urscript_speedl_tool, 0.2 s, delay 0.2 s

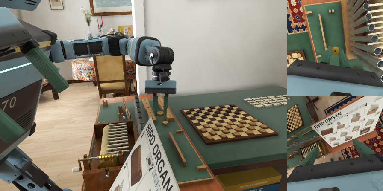R -144 88 227, 50 87 7, -5 11 -99, 110. L 48 309 626, -6 96 -26, -98 0 22, 24. Base. Camera 453, -2 36 93, 100 5 0

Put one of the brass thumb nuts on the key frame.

speedl(in_tool([0.000, 0.000, 0.000, 0.00, 0.00, 0.00]), a=5) # right
rq_move(0) # right
speedl(in_tool([0.157, 0.066, -0.029, 0.37, -0.01, -1.29]), a=5) # left
rq_move(254) # left
set_base([0.000, 0.000, 0.00])
